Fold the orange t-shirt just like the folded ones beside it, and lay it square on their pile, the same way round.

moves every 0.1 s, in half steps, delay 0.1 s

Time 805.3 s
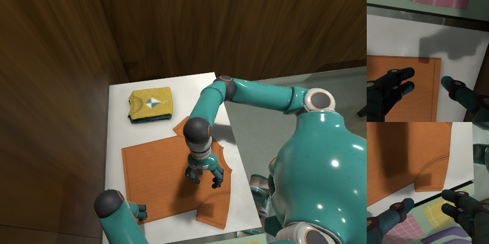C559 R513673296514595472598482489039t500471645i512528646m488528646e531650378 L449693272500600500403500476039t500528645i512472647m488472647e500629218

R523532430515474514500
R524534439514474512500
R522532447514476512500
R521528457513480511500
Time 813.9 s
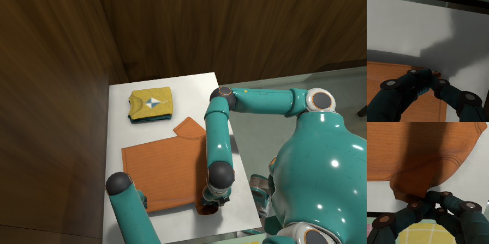C559 R520692288502600491597500525000t500497642i512506645m488498641e530649366 L450701282500599490403498475000t500507646i512497647m488496647e495631230

R486478550491500496500 L493494523487500498500
R485484553491500496500 L493496523488500500500
R485488553489500497500 L495496522488500500500
R485494553489500497500 L495498522488500500500
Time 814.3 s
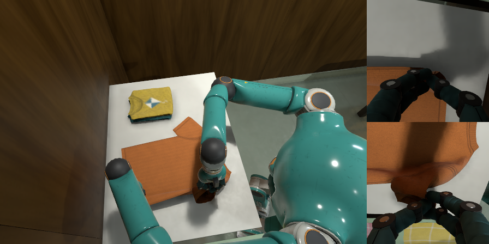C559 R518687299505598483597500525000t500497642i512506645m488498641e532650378 L449700286501598481403497475000t500507646i512497647m488496647e493631240

R487498555491500496500 L493500523488500500500
R485502553492500498500 L493502523488498500500
R485506553490500499500 L494504520487498498500
R486512550489500497500 L495506519488500500500
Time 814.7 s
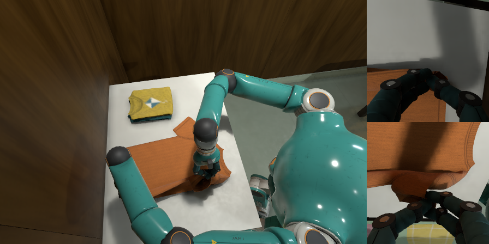C559 R514686310506597476597500525000t500497642i512506645m488498641e536653391 L448699291502596472403495475000t500507646i512498647m488496647e492632250

R487516548491500496500 L495508519488500500500
R488520545491502496500 L496508516488500500500
R488524542489502497500 L495510515488500500500
R491528538490500499500 L495512515487500501500
